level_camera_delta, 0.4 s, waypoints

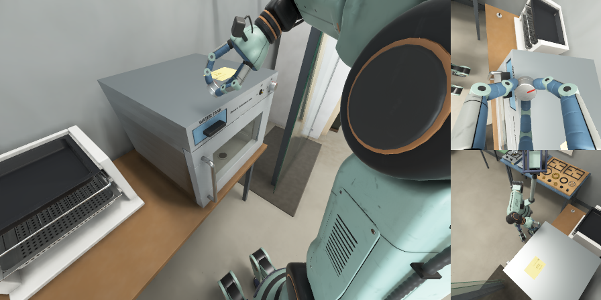R -22 162 405, -69 71 -12, -33 -16 93, 29, tips 0 -23 145, 19 11 145, -20 12 145. Base. Head -32 44. Camera 672, 0 70 72, 100 0 0

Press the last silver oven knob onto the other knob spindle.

R622528582517517528486t500528484i467481475m533478474 B500500500
